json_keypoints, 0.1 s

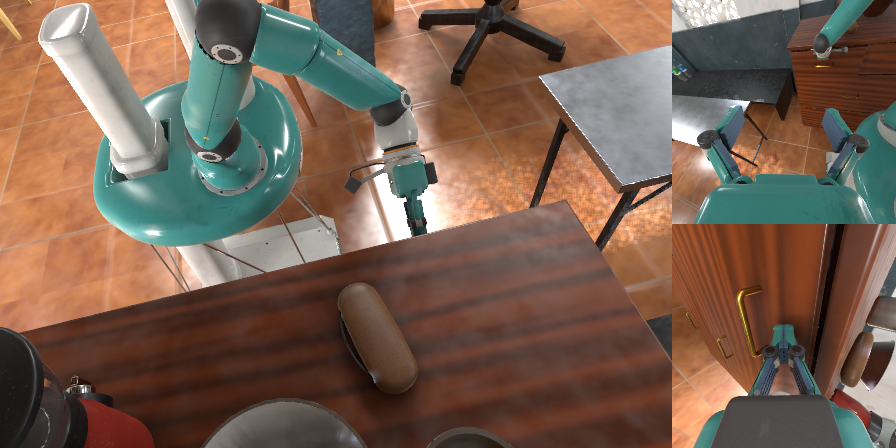R 381 -515 132, 0 -76 -65, 1 -65 76, 0. L 396 91 393, 33 -90 -29, -93 -26 -25, 96. Camera 225 -940 815, 3 59 -80, 97 -21 -12
{"right": {"points": [381.2, -424.0, 209.3, 380.7, -509.0, 124.1, 380.9, -522.0, 139.3]}, "left": {"points": [357.0, 199.1, 428.1, 342.0, 76.2, 378.6, 450.4, 106.2, 407.2]}}

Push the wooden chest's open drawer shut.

{"right": {"points": [381.2, -440.7, 208.8, 380.7, -526.2, 123.9, 380.9, -539.0, 139.2]}, "left": {"points": [357.1, 198.3, 428.3, 342.2, 75.5, 378.6, 450.5, 105.5, 407.3]}}
